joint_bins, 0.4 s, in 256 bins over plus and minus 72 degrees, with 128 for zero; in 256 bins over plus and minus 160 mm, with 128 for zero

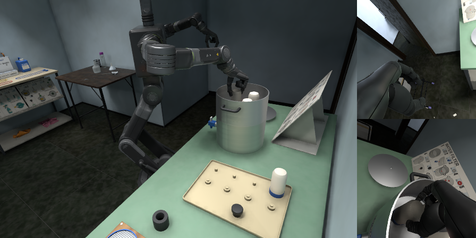R joints 110 81 -118 124 70 -48 31, 404 -304 240, -1 0 -100, 94 35 -1, 27, tips 15 19 124, 15 76 125, 6 45 63, -10 42 56, -22 41 51. L joints 66 83 -50 130 72 -78 47, 384 331 339, 0 0 -100, -100 0 0, 26, tips 15 -26 124, 24 -67 125, 6 -67 125, -10 -41 66, -21 -39 60. Torso joints 367. Base. Camera 143 -1261 641, -3 88 -48, 100 -2 -8

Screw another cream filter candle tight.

109 111 150 137 101 75 218 31 128 128 128 128 128 128 128 128 128 128 128 128 128 128 128 130 128 128 128 129 127 128 68 128 128 128 128 128 128 128 128 128 128 128 128 128 128 128 125 128 128 128
